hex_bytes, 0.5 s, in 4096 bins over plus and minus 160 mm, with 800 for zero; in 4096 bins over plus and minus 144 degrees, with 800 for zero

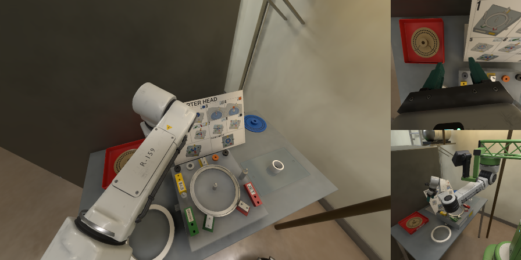R -133 393 310, -18 94 30, 86 0 51, 59. Base. Camera 1444, 0 75 66, 100 0 0

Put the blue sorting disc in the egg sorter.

6AAD5D5757D87FF8705F1800800800
